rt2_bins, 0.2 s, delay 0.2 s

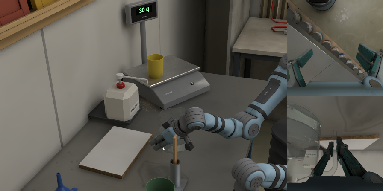R 576 -289 72, 35 -61 -71, 85 53 -4, 8. L 552 212 63, 0 0 -100, 0 100 0, 120. Camera 1041 809 918, -32 -82 -47, -92 38 -4

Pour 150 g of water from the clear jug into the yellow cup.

0 128 128 131 128 128 128 255 128 128 128 128 128 128 0
